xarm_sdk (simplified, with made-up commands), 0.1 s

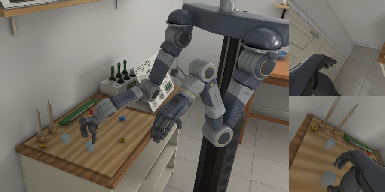R 530 -269 79, 0 0 -100, 16 -99 0, 50, tips 15 14 124, 24 79 125, 7 79 125, -10 40 66, -21 39 59. L 428 146 325, 0 0 -100, -100 0 0, 96, tips 15 12 123, 21 -106 124, 4 -106 125, -13 -107 122, -28 -104 102. Base. Camera 959 704 835, -54 -71 -45, -81 58 5
right.set_servo_cartesian([530.1, -269.0, 79.1, 179.9, -0.2, 9.2])
right.set_gripper_position(440)
right.move_thumb(15.5, 14.4, 124.5)
right.move_index(24.0, 78.7, 125.0)
right.move_middle(6.6, 79.4, 125.5)
right.move_ring(-9.5, 40.0, 65.6)
right.move_little(-21.3, 39.4, 59.4)
left.set_servo_cartesian([428.3, 145.8, 324.6, 179.9, 0.0, -90.0])
left.set_gripper_position(850)
left.move_thumb(15.0, 12.0, 123.1)
left.move_index(21.1, -105.7, 124.2)
left.move_middle(4.0, -106.2, 125.3)
left.move_ring(-12.6, -106.9, 121.5)
left.move_little(-28.2, -104.4, 102.2)
base.move(0.0, 0.0, 0.0)

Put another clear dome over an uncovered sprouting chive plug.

right.set_servo_cartesian([530.1, -270.2, 78.4, 179.9, -0.3, 9.2])
right.set_gripper_position(439)
right.move_thumb(15.5, 15.1, 124.5)
right.move_index(23.9, 78.2, 125.0)
right.move_middle(6.6, 79.5, 125.5)
right.move_ring(-9.5, 40.1, 65.4)
right.move_little(-21.3, 39.5, 59.3)
left.set_servo_cartesian([428.2, 145.7, 324.6, 179.9, 0.1, -90.0])
